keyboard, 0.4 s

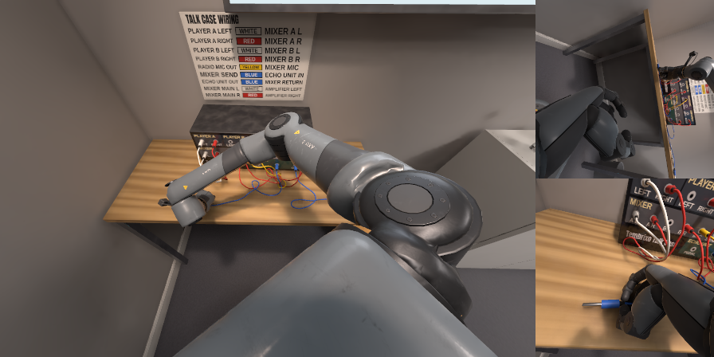R -278 643 355, -37 93 5, 32 7 94, 0, tips 18 33 108, 25 55 109, 6 44 75, -13 41 67. L -137 705 -130, 66 -20 73, 58 -49 -65, 12, tips 17 -26 108, 26 -66 109, 6 -44 75, -13 -40 67. Base. Head -35 52. Camera 1442, 0 79 61, 100 0 0

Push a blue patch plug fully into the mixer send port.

R> thumb -1 3 0 index 0 -3 -2
